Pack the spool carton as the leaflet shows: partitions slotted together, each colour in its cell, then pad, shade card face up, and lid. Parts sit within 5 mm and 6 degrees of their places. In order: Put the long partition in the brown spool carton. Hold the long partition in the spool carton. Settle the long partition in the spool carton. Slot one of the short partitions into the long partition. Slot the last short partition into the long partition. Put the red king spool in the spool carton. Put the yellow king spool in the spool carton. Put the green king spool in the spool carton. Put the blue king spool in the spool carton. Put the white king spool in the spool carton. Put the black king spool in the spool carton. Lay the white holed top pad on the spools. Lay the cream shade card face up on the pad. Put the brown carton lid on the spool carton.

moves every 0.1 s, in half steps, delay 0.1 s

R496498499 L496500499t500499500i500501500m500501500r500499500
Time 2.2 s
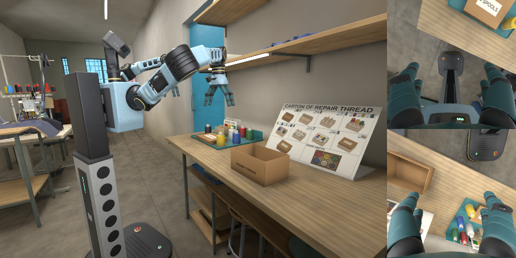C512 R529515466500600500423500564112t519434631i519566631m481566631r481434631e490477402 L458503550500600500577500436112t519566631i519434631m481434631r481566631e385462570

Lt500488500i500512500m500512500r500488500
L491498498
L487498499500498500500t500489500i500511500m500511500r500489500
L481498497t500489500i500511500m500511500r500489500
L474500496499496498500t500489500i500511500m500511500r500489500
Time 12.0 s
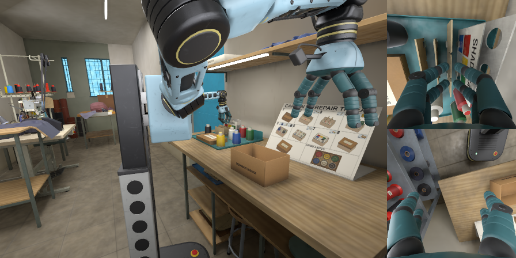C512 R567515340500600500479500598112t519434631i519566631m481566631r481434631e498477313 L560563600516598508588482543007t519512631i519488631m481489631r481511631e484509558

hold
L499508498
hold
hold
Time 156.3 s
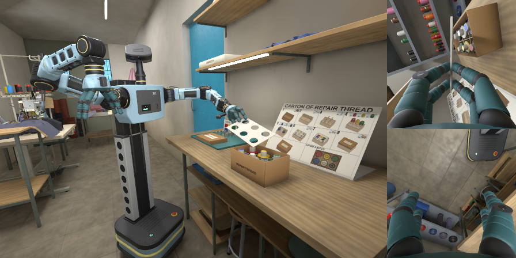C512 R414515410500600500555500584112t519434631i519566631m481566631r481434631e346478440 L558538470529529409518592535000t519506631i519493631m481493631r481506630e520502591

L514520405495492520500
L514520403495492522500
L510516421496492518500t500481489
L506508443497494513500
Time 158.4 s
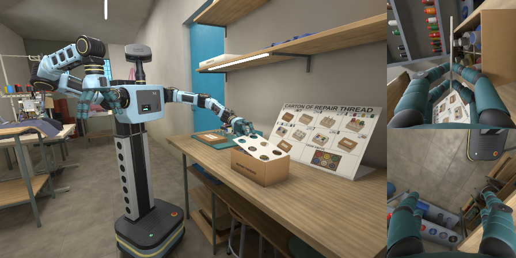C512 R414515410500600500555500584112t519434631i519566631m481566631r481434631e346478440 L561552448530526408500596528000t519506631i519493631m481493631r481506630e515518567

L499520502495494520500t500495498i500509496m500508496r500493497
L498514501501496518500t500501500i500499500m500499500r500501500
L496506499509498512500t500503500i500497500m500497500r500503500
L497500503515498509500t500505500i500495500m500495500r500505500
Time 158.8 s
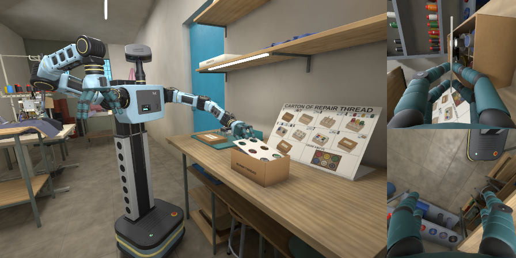C512 R415515410500600500555500584112t519434631i519566631m481566631r481434631e346478440 L561556448530527408490596525000t519507631i519492631m481492631r481507631e515520566

L497498505520492507500t500506500i500494500m500494500r500507500
L498498507524484506500t500505500i500495500
L496500507528474505500i500497500m500498500r500503500
L493502514528470505500
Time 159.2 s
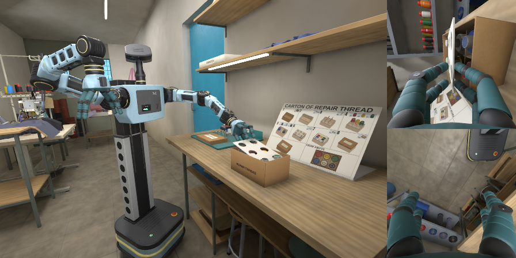C512 R414515410500600500555500584112t519434631i519566631m481566631r481434631e346478440 L561556448533539414484592535012t519514631i519486631m481486631r481514631e515507562

L485502529523474502500
L479502545515484502500e507458517
L477500547
L482500540
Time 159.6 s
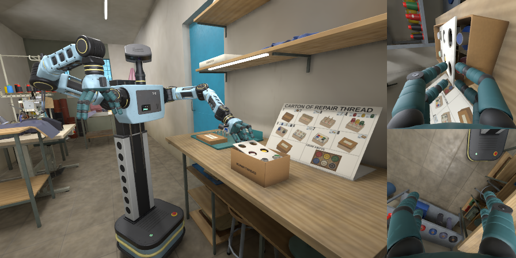C512 R414515410500600500555500584112t519434631i519566631m481566631r481434631e346478440 L559557451543548424478588543013t519514631i519485631m481486631r481514631e515500561

L488500524
hold
hold
hold
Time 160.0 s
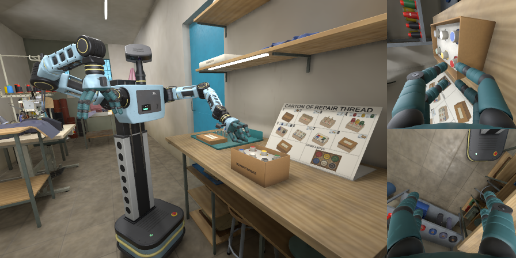C512 R414515410500600500555500584112t519434631i519566631m481566631r481434631e346478440 L557557456543549425477587544013t519514631i519485631m481486631r481514631e516499566

hold
hold
L497496519501500496500
L495490543502502491500
L490484579504506484500
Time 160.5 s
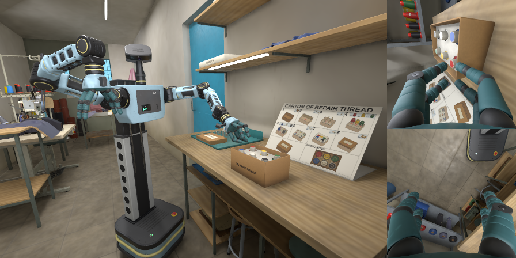C512 R414515410500600500555500584112t519434631i519566631m481566631r481434631e346478440 L557557457543549425477587544013t519514631i519485631m481486631r481514631e516499567

L486478611507508480500
L483474631508510475500e511480629
L483474639509512473500e501480636
L481478641509512471500e490488641
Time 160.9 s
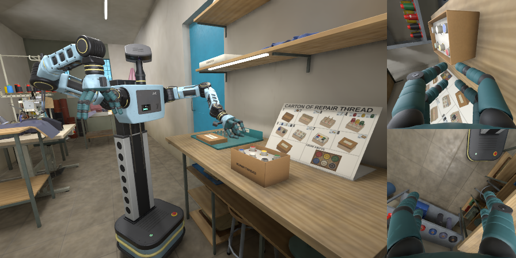C512 R415515410500600500555500584112t519434631i519566631m481566631r481434631e346478440 L555553475546547425490587548013t519514631i519485631m481486631r481514631e520496589

L484484643509514471500t500502500i500498500m500498500r500502500e478494642
L484492645508512469500e466514645
L486496644510514468500e452528647
L486502644510512468500e436546649
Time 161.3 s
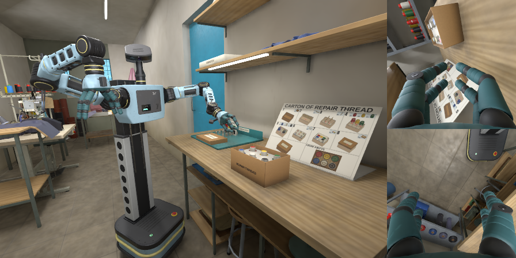C512 R414515410500600500555500584112t519434631i519566631m481566631r481434631e346478440 L552551498548542423509585552016t519516631i519484631m481485631r481516631e515497613

L489508646510514466500e422552643
L489512646510514466500e403548635
L489514648512514466500
L489514648512514466500
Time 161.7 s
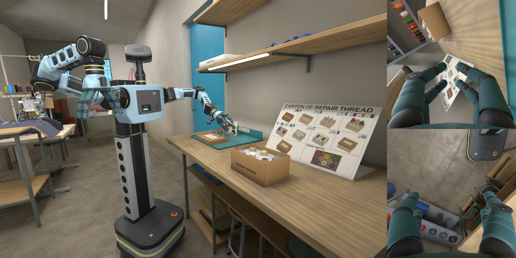C512 R415515410500600500555500584112t519434631i519566631m481566631r481434631e346478440 L551552522550537422528578555017t519516631i519484631m481484631r481516631e501505636

L491514647511514464500
L491516645509514464500
L491516647510512466500
L489516646510512466500
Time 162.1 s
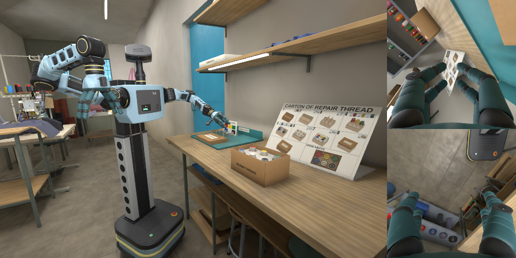C512 R414515410500600500555500584112t519434631i519566631m481566631r481434631e346478440 L550554546551532420547568557017t519516631i519484631m481484631r481516631e479511651

L489516646512514466500
L489518646512514466500
L493516647510514466500
L496514648510514466500e413554492
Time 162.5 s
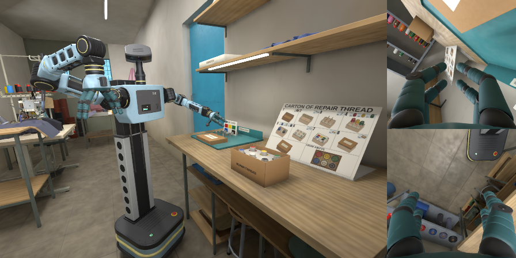C512 R414515410500600500555500584112t519434631i519566631m481566631r481434631e346478440 L548556566551528418561555557017t519516631i519484631m481484631r481516631e462517655

L499512647510514466500e435550488
L504510648510514466500e459544486
L508510647508514467500e484538488
L512508646508514467500e505530488
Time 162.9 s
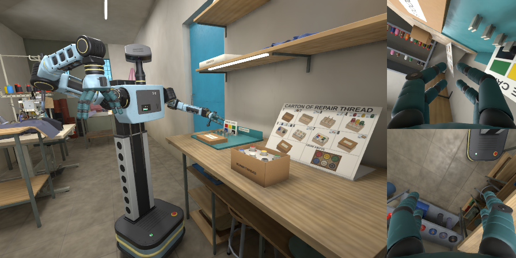C512 R414515410500600500555500584112t519434631i519566631m481566631r481434631e346478440 L549558593549522416576537554017t519516631i519484631m481484631r481516631e449527653

L514506645508514467500e524528490
L515504645510512466500e541526489
L518506640508512469500e559522489
L522518614509512471500e575518486
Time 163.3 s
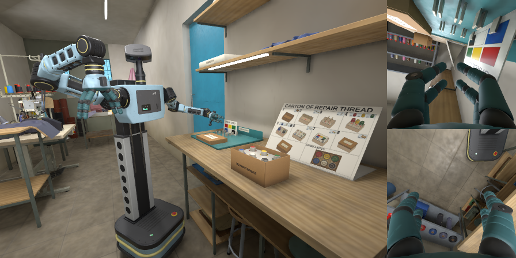C512 R414515410500600500555500584112t519434631i519566631m481566631r481434631e346478440 L551559617546517413585520548017t519516631i519484631m481484631r481516631e455531651

L526532584506510476500
L527538547506508482500
L523536523505504488500
L515524509504502493500
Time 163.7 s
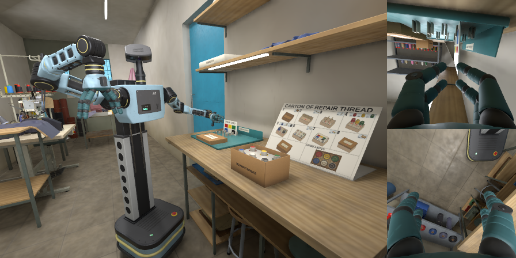C512 R415515410500600500555500584112t519434631i519566631m481566631r481434631e346478440 L555564630542514410590507544017t519516631i519484631m481484631r481516631e467533648

hold
hold
hold
hold
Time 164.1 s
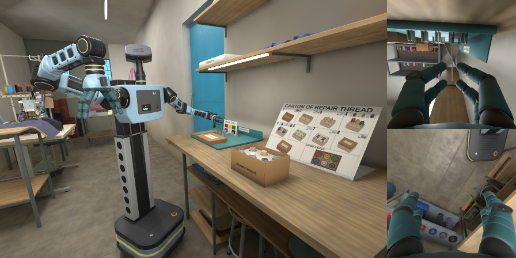C512 R415515410500600500555500584112t519434631i519566631m481566631r481434631e346478440 L557566631542514410590504543017t519516631i519484631m481484631r481516631e469534647

hold
hold
L497500497
hold
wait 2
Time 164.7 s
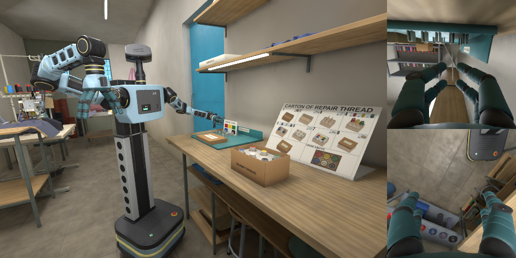C512 R414515410500600500555500584112t519434631i519566631m481566631r481434631e346478440 L556567630542514410590504543017t519516631i519484631m481484631r481516631e469534647

hold
L505500495497500503500
L510500489497498505500
L513500480497498505500
L514500474
L513500472
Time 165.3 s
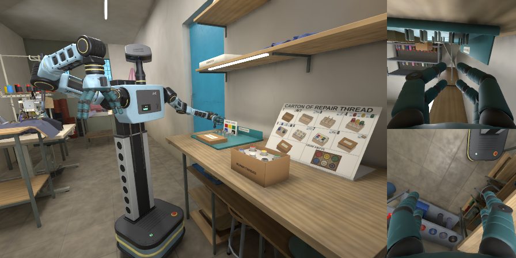C512 R415515410500600500555500584112t519434631i519566631m481566631r481434631e346478440 L558567629543514411590506544017t519516631i519484631m481484631r481516631e469534647

L511500472
L509500479
L506500484
hold
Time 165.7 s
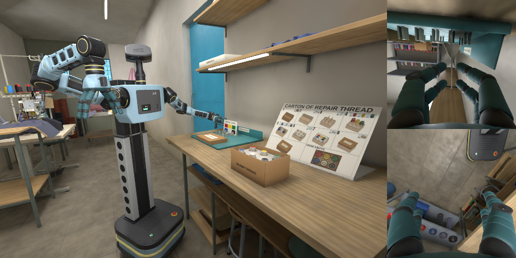C512 R415515410500600500555500584112t519434631i519566631m481566631r481434631e346478440 L560567624543514411590507544017t519516631i519484631m481484631r481516631e470535647

hold
hold
Lt500495500i500506500m500505500r500495500
hold
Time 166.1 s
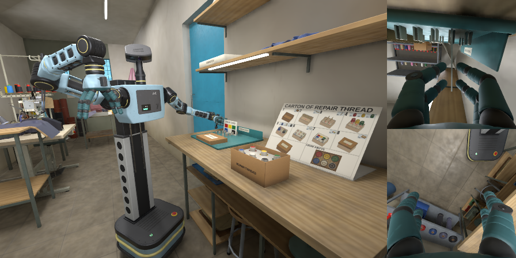C512 R415515410500600500555500584112t519434631i519566631m481566631r481434631e346478440 L561567623543514411590507544015t519516631i519484631m481485631r481516631e469535647

Lt500495500i500506500
Lt500495500i500506500m500505500r500495500
Lt500495500i500506500m500505500r500495500
Lt500495500i500506500m500505500
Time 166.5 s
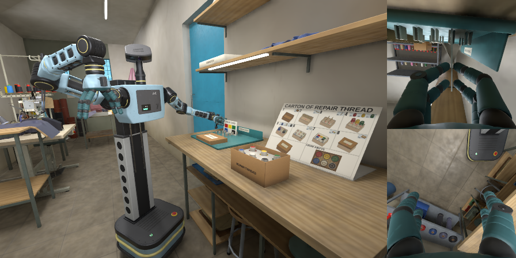C512 R415515410500600500555500584112t519434631i519566631m481566631r481434631e346478440 L561567623543514411590507544003t519510631i519491632m481490631r481511631e469535647

Lt500495500m500505500r500495500
L500492500t500496498i500507497m500505498r500495498
L500484500t500489494i500519490m500516492r500484492
L499468496499500502500t500482489i500529481m500526483r500474483
L497456490499500504500t500480488i500531478m500529480r500471480
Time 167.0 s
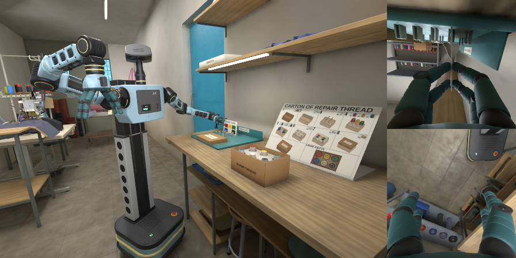C512 R415515410500600500555500584112t519434631i519566631m481566631r481434631e346478440 L561566623543514411590507544000t519507631i519493632m481493631r481507631e469534647

L494444469495498514500m500528481r500472481
L493434444492498523500r500473482e463480518
L491428418486496535500i500529481
L490426401484494541500i500529480
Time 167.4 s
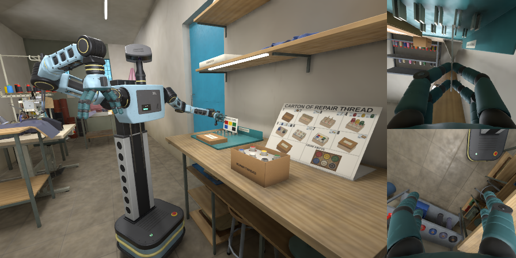C512 R415515410500600500555500584112t519434631i519566631m481566631r481434631e346478440 L560557617542516411588516545000t519506630i519494631m481494630r481506630e464530650

L492432390483494546500
L494440382483492546500
L498454374483494546500e509464510
L502466367483492546500e526466505
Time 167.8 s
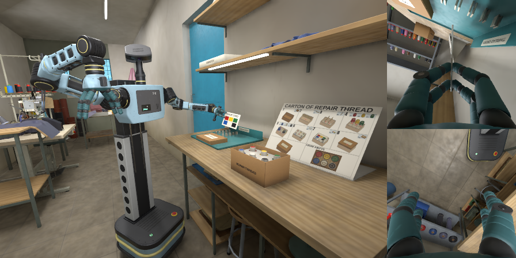C512 R414515410500600500555500584112t519434631i519566631m481566631r481434631e346478440 L559546599542519411579541546000t519506630i519494631m481494630r481506630e461524653

L507476362483494546500e544466501
L508486357485494545500e557462497
L509490355485494545500e574462489
L511494354485492545500
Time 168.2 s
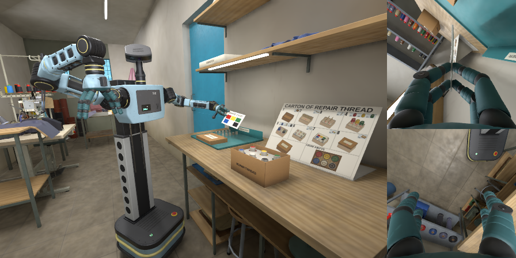C512 R414515410500600500555500584112t519434631i519566631m481566631r481434631e346478440 L561542576540522411563564544000t519506630i519494631m481494630r481506630e470518653

L511494354485492545500
L511494354485492543500
L509496355486494541500
L507498355487494538500
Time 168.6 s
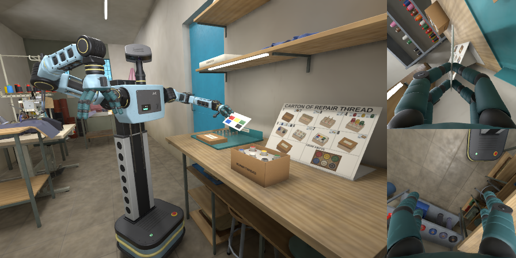C512 R415515410500600500555500584112t519434631i519566631m481566631r481434631e346478440 L562542555538524410545580540000t519506630i519494631m481494630r481506630e482512649

Re500500500 L505500356489494536500e603456427
L503502354492494531500e598468416
Re502500499 L501508353491494529500e590492410
L498508352492496525500
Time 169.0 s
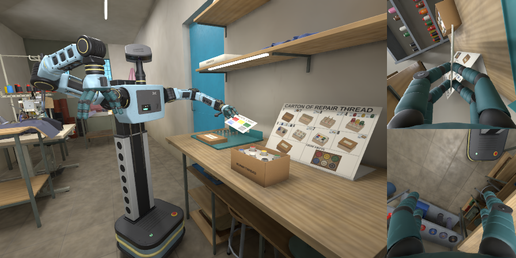C512 R415515410500600500555500584112t519434631i519566631m481566631r481434631e346478440 L563542528535526410524590535000t519506630i519494631m481494630r481506630e502504634

L496510352493496522500
L497510354492496519500
L497510354494496518500
L495510355492496519500
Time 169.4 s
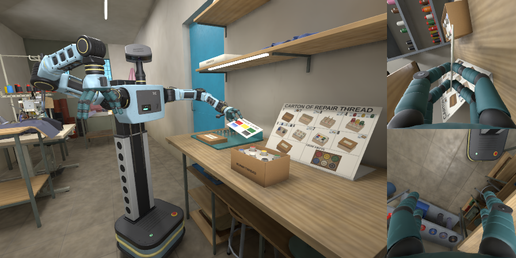C512 R415515410500600500555500584112t519434631i519566631m481566631r481434631e346478440 L563544503533527409512594532000t519506630i519494631m481494630r481506630e514508617

L495510355494496518500
L495510355494496516500
L497510356494496516500
L497510356494496516500
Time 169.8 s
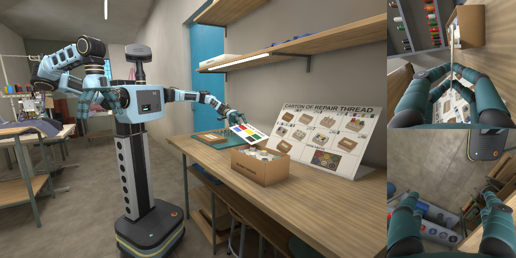C512 R415515410500600500555500584112t519434631i519566631m481566631r481434631e346478440 L562546479531527409501596529000t519506630i519494631m481494630r481506630e519513596

L497510356494496516500
L497508362494496516500
L497506385495496512500
L498502416496498509500
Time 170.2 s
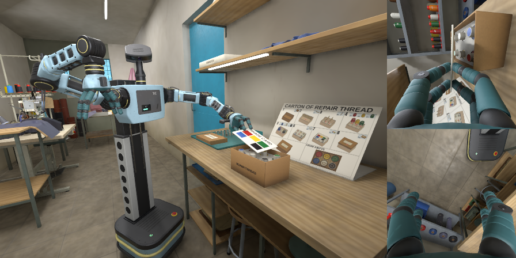C512 R415515410500600500555500584112t519434631i519566631m481566631r481434631e346478440 L561548455530528409491596526000t519506630i519494631m481494630r481506630e518514572

L500498452
hold
hold
hold
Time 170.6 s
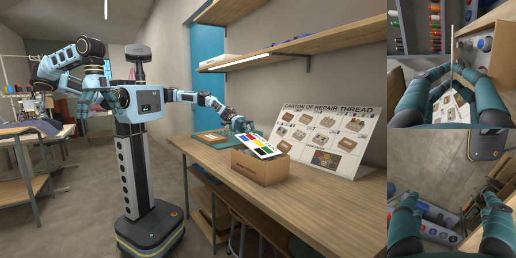C512 R414515410500600500555500584112t519434631i519566631m481566631r481434631e346478440 L561549446529528408487596525000t519506630i519494631m481494630r481506630e515513565

hold
Lt500482490m500528480
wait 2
L500498506
hold
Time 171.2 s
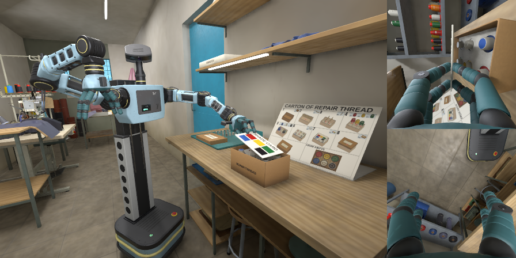C512 R414515410500600500555500584112t519434631i519566631m481566631r481434631e346478440 L561548446530528409488596525000t519506630i519494631m481494630r481506630e515512565

L500498506
hold
hold
L499498502498498499500
L499498502496498499500
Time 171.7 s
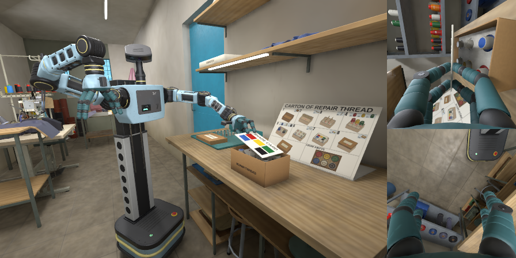C512 R414515410500600500555500584112t519434631i519566631m481566631r481434631e346478440 L561548447530528409488596525000t519506630i519494631m481494630r481506630e516512565

L497500503493498498500
L499504502491498498500
L499512502491498498500
L501522504
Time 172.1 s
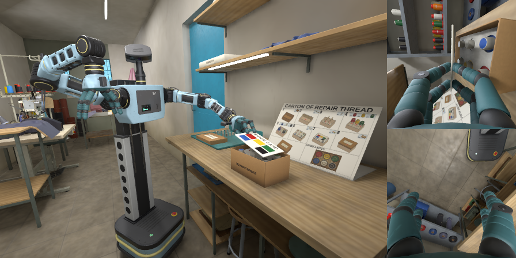C512 R414515410500600500555500584112t519434631i519566631m481566631r481434631e346478440 L561548446531524408488597522000t519506630i519494631m481494630r481506630e515517566

L499526504496498499500
L499526504t500486493i500523486m500522487r500479488
L499520502502500501500t500495498i500508496m500508496r500492497
L499512502509500502500t500501500i500499500m500499500r500501500
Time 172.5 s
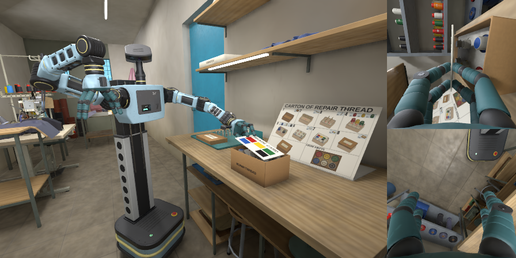C512 R414515410500600500555500584112t519434631i519566631m481566631r481434631e346478440 L561553446532523408488597520000t519507630i519494631m481493630r481506630e513523566

L497506503511500503500t500503500i500497500m500497500r500503500
L497504505516498504500t500505500i500496500m500496500r500505500
L498506507518492504500t500506500i500493499m500494500r500506500
L496506509519482503500e504466491
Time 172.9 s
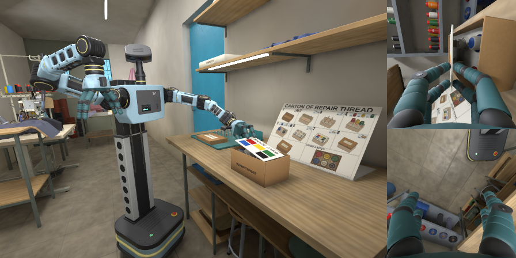C512 R414515410500600500555500584112t519434631i519566631m481566631r481434631e346478440 L561555447532530410486595527006t519511631i519489631m481489631r481511631e514517564

L492510510522474505500i500496500m500497500e499482496
L488508516521470503500i500499500e501490496
L481508530517476502500e506498515
L478504541
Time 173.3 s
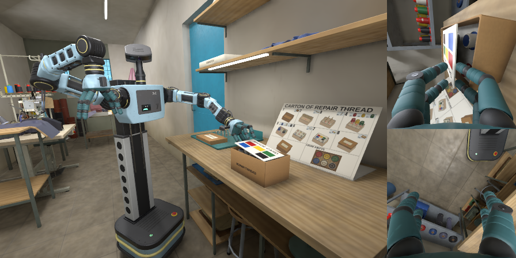C512 R414515410500600500555500584112t519434631i519566631m481566631r481434631e346478440 L560557449544541420480591536013t519514631i519486631m481486631r481514631e515515564

L478500543
L483498536
L490498523
hold
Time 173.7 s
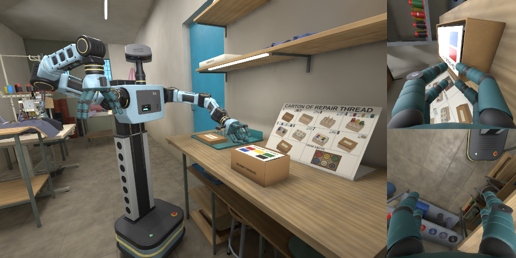C512 R414515410500600500555500584112t519434631i519566631m481566631r481434631e346478440 L557557455546542422479591537013t519514631i519486631m481486631r481514631e517516571

hold
hold
hold
L496496516501496504500
L490494534503490510500
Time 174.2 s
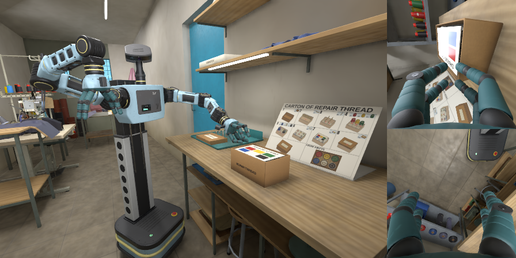C512 R414515410500600500555500584112t519434631i519566631m481566631r481434631e346478440 L557557455546542422479591537013t519514631i519486631m481486631r481514631e517516572

L481488561505480517500
L472486584507472525500
L466482600508468529500e512472569
L464482607509466533500
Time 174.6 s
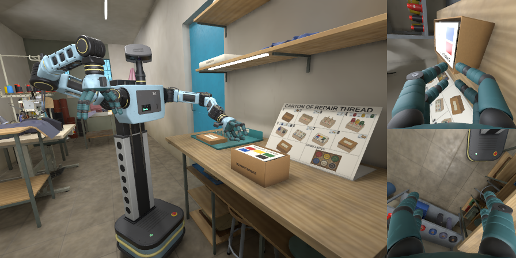C512 R414515410500600500555500584112t519434631i519566631m481566631r481434631e346478440 L555556463549547427469588536013t519514631i519486631m481486631r481514631e519514578

L465484609511464532500
L465486609511464532500t500507500i500493500m500493500r500507500
L466490606511464532500t500518500i500481500m500481500r500519500
L465492604511464534500t500529500i500470500m500470500r500530500
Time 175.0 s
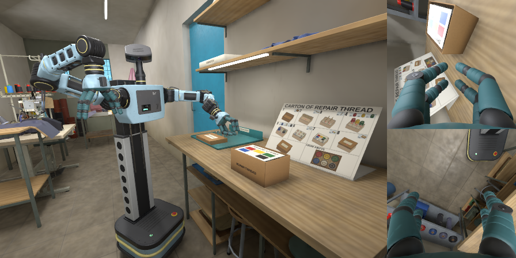C512 R414515410500600500555500584112t519434631i519566631m481566631r481434631e346478440 L548553483553561442445577531018t519517631i519483631m481484631r481517631e520509592

L467498604511464534500t500536500i500463500m500462500r500537500
L469500601511464534500t500536500i500462500m500462500r500538500e493484552
L471504601511464534500i500474499r500526499e491486546
L472508598511464532500i500484499r500515499e490488548
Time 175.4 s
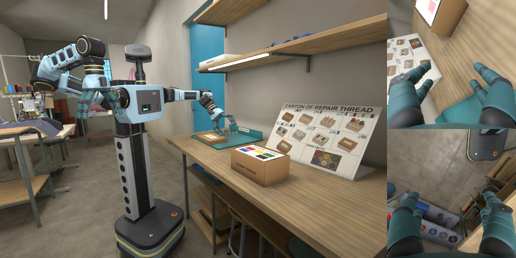C512 R414515410500600500555500584112t519434631i519566631m481566631r481434631e346478440 L543553500551574456426564522099t519559632i519444632m481444632r481556632e519507602

L474512596511464532500i500494499e489490544
L474514596511464532500
L475516593511464534500r500501500
L474516592511464532500
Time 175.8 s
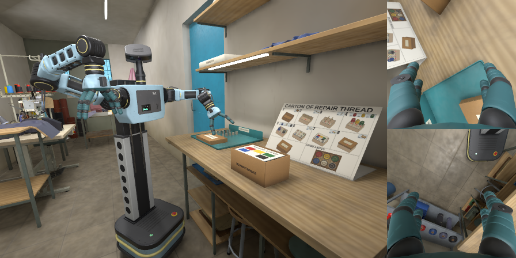C512 R414515410500600500555500584112t519434631i519566631m481566631r481434631e346478440 L539555516544585470413548509112t519566631i519434631m481434631r481566631e516506610

L474518590511466532500
L476520589510466530500
L475524587510468530500
L477526585510468530500
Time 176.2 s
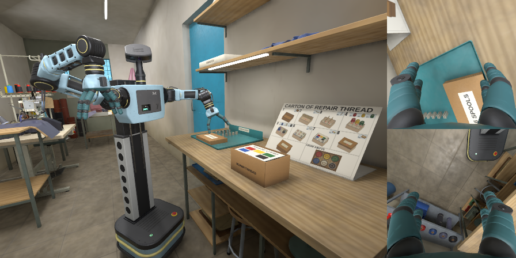C512 R414515410500600500555500584112t519434631i519566631m481566631r481434631e346478440 L535558531533593482406532494112t519566631i519434631m481434631r481566631e513506618

L476526583510468530500
L478526580510468528500
L478528580510470528500
L478530580510470528500
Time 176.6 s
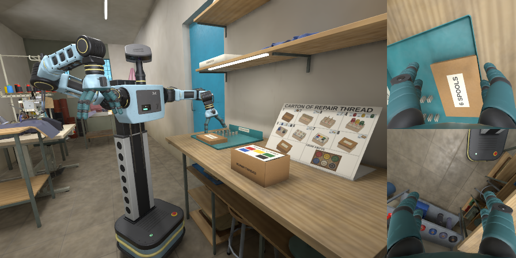C512 R414515410500600500555500584112t519434631i519566631m481566631r481434631e346478440 L532562543521597490404519480112t519566631i519434631m481434631r481566631e510506624

L480528580509470527500
L481528575509472525500
L483522562508478521500
L486516547505484517500
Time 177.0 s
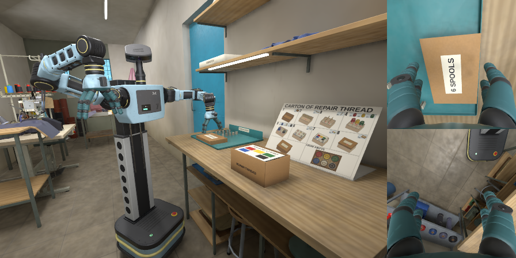C512 R414515410500600500555500584112t519434631i519566631m481566631r481434631e346478440 L528568557506600498407505463112t519566631i519434631m481434631r481566631e504507632

L491508527503490510500
L495504514
hold
hold
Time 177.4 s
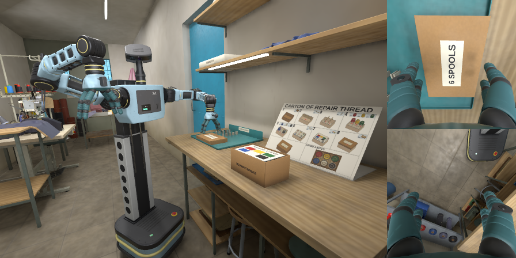C512 R415515410500600500555500584112t519434631i519566631m481566631r481434631e346478440 L526569562500600500410500457112t519566631i519434631m481434631r481566631e502506634

hold
hold
hold
L498500499
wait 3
